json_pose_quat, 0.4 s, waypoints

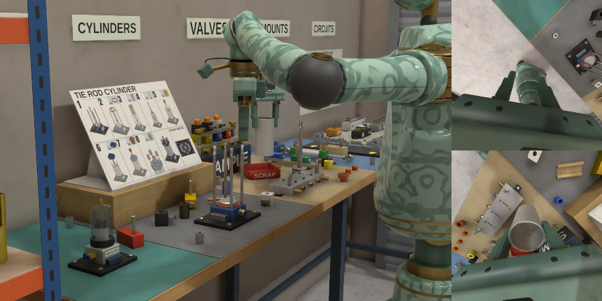R 497 -336 215, 0 0 -100, 80 60 0, 58. L 426 263 287, 1 0 -100, 24 -97 0, 44. Base. Camera 134 1518 506, 25 -95 -20, -97 -26 0
{"right": {"position": [0.497, -0.336, 0.215], "rotation": [0.000, -0.448, -0.894, -0.002], "gripper": 0.058}, "left": {"position": [0.426, 0.263, 0.287], "rotation": [0.002, 0.993, 0.122, 0.003], "gripper": 0.044}, "base": [0.000, 0.000, 0.000]}

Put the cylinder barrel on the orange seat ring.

{"right": {"position": [0.511, -0.207, 0.290], "rotation": [-0.002, -0.321, -0.947, -0.002], "gripper": 0.048}, "left": {"position": [0.426, 0.264, 0.286]}}
